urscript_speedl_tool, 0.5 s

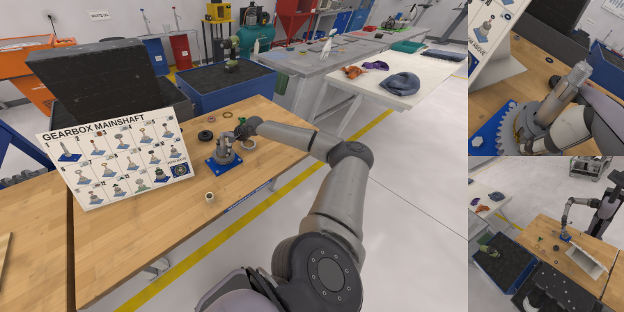R -49 496 484, -32 92 -21, -58 -2 81, 54, tips 13 4 106, 20 71 106, 5 71 105, -8 36 47. Base. Head -35 48. Camera 581, 0 74 67, 100 0 0

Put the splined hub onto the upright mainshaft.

speedl(in_tool([0.003, 0.000, -0.007, -0.01, -0.09, -0.01]), a=5)
rq_move(131)
set_thumb([0.000, 0.000, 0.000])
set_index([0.000, 0.000, 0.000])
set_middle([0.000, 0.000, 0.000])
set_ring([0.000, 0.000, 0.000])
set_base([0.000, 0.000, 0.000])
set_head([0.00, 0.00])
